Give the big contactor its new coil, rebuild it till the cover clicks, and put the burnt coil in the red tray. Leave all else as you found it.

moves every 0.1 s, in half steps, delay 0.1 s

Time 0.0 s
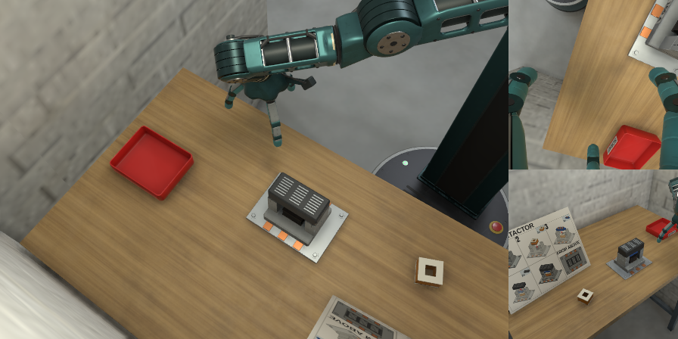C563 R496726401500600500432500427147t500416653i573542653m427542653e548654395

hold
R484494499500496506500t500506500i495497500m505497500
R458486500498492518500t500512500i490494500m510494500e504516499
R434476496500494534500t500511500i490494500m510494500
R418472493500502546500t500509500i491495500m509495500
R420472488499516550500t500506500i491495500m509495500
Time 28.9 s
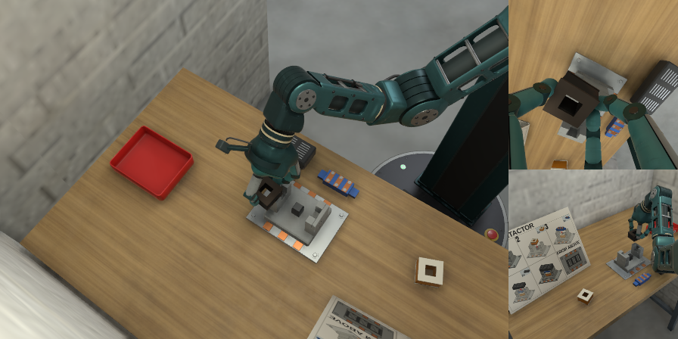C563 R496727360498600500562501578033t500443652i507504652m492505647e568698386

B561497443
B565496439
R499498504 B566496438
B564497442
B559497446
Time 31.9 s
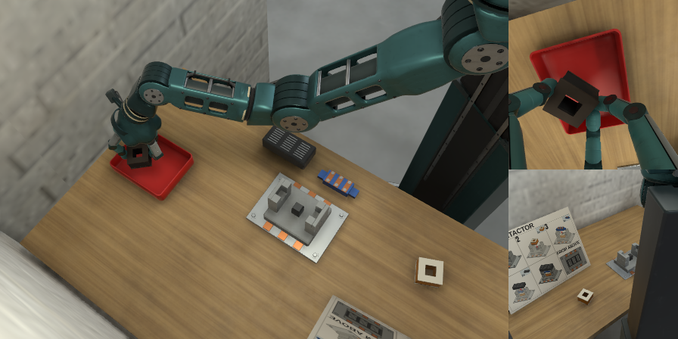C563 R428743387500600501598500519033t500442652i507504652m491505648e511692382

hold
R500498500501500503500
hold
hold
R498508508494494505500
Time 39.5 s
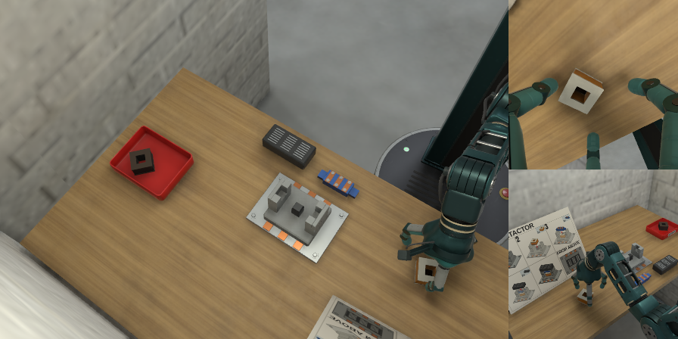C563 R580748323500600500520500598098t500442652i550529652m450529652e622711389

R507532498
R504536499
R501528498
R500518500500502500500
hold
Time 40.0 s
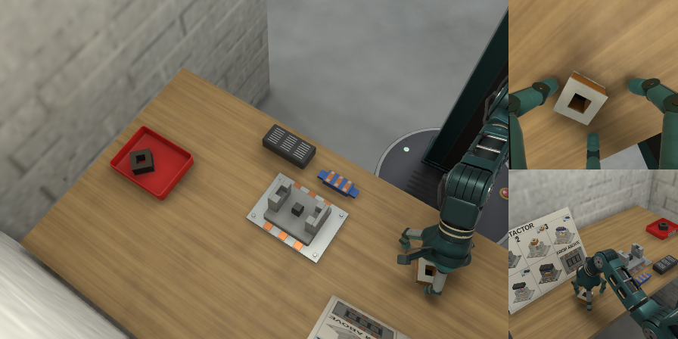C563 R581755322500600500520500598098t500442652i550529652m450529652e624712390

hold
Rt500502500i497498500m503498500
Rt500504500i495497500m505497500
hold
Rt500504500i495497500m505497500
Rt500504500i495497500m505497500
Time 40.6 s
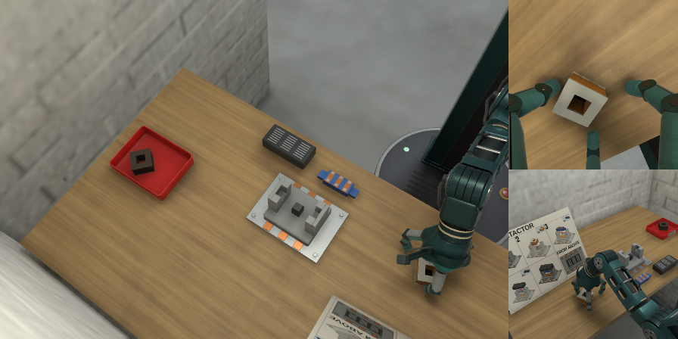C563 R581755322500600500521500598089t500445652i546526652m454526652e624713390

Rt500504500
Rt500505500i496498500m504498500
Rt500505500i496498500m504498500
Rt500499500i496498500m504498500
Rt500498500i496498500m504498500
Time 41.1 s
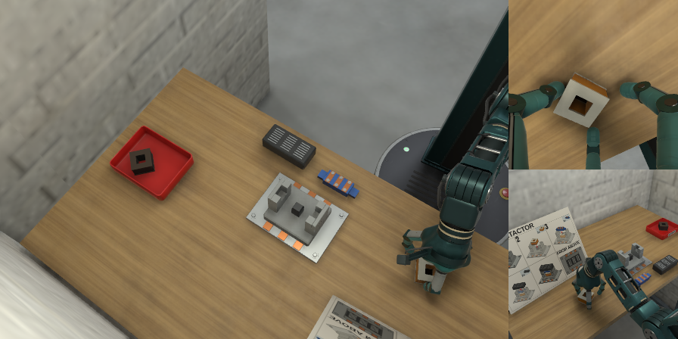C563 R581755322500600500521500598077t500451652i540523652m460523652e624713390

Ri496498500m504498500
Ri496498500m504498500
Ri496498500m504498500
Ri496498500m504498500
Ri496498500m504498500
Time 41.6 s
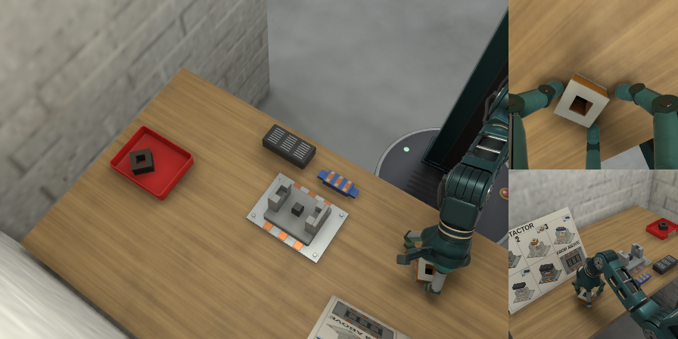C563 R581755322500600500521500598070t500449652i534520652m466520652e624713390

Ri496498500m504498500
Ri496498500m504498500
Ri496498500m504498500
Ri496498500m504498500
Ri496498500m504498500
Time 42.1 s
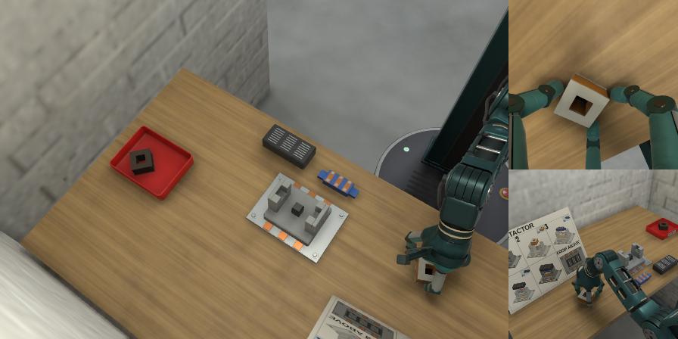C563 R581755322500600500521500598062t500449652i529517652m471517652e624713390

Ri496498500m504498500
Ri496498500m499500500
Ri496498500m499501500
Rt500501500i499500500m501499500
Rt500505500i495497498m507496498
Rt500509499i491495496m512493496
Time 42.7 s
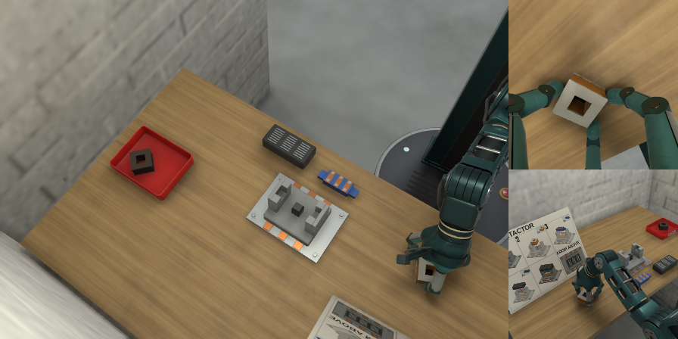C563 R580755322499600500521500598057t500449652i525514653m473516653e624713390

Rt500511499i488493495m513493495
Rm509495496
Rt500513498i489493496m508495497
Rm507496498
Rt500512498i490493496m506496498
R500496500
